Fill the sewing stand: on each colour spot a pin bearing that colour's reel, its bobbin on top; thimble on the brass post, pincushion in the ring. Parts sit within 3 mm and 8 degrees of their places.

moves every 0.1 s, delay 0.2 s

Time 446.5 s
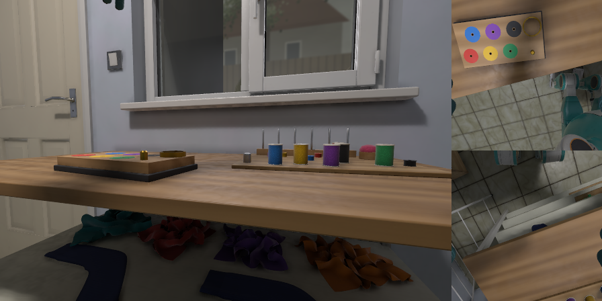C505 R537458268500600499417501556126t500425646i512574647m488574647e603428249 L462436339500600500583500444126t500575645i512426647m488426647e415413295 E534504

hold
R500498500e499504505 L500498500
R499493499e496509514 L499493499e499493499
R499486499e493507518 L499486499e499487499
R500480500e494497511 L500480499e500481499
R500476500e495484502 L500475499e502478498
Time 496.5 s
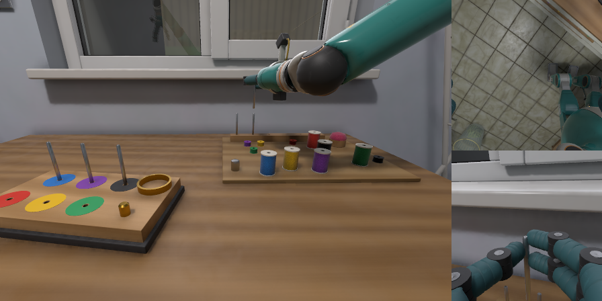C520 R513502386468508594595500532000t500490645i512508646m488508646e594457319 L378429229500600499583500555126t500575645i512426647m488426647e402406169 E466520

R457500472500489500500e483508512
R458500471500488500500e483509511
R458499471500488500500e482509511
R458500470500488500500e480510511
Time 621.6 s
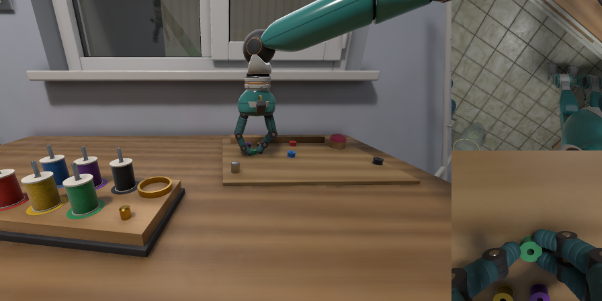C520 R522541370500600500400500496012t500487645i512514646m488516647e583462332 L389429226500600499582500557126t500575645i512426647m488426647e414405166 E466520

R500498499
R497488497e499491500
R492477493t500507497
R482473483i500495499
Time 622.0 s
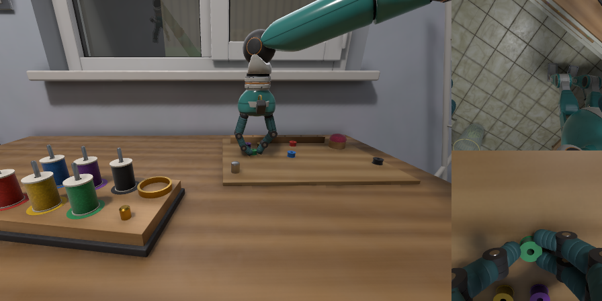C520 R522541370500600500400500497012t500486645i512514646m488515647e583460332 L389429226500600499582500557126t500575645i512426647m488426647e414406166 E466520

R472475474
R466480469i500495498
R465484468t500507497m500493497
R464486467t500508497i500494498
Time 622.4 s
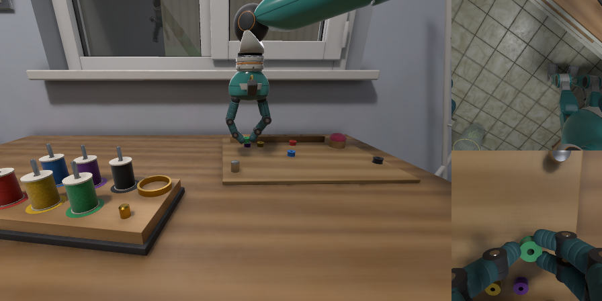C520 R513529361500600500400500496011t500486645i512514646m488515647e580456332 L389428226500600500582500557126t500575645i512426647m488426647e414405166 E466520

R464487466m500492497e477493505
R464488466
R463488466
R463489466
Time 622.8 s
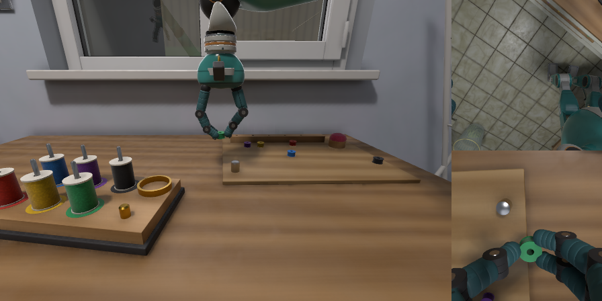C520 R498523347500600500400500496011t500486645i512514646m488515646e570454334 L389428226500600499582500557126t500575645i512426647m488426647e414405166 E466520

R464489466500500501500t500509497i500494498
R464489466
R464489466e463495499
R464490466e462494497
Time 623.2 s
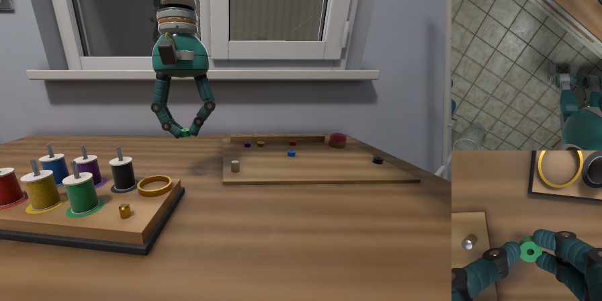C520 R483518331500600500400500496011t500486645i512514646m488515646e555453335 L389428226500600499582500557126t500575645i512426647m488426647e414405166 E466520

R463491466e461495495
R464493466e461497493
R466496468e462498491
R474501475499500501500
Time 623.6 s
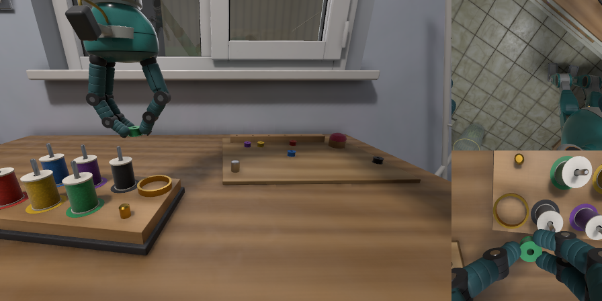C520 R467514316500600500400500496011t500486646i512514646m488515646e538451333 L389428226500600499582500557126t500575645i512426647m488426647e414405166 E466520

R482506483
R492505492
R498502498
R500500500
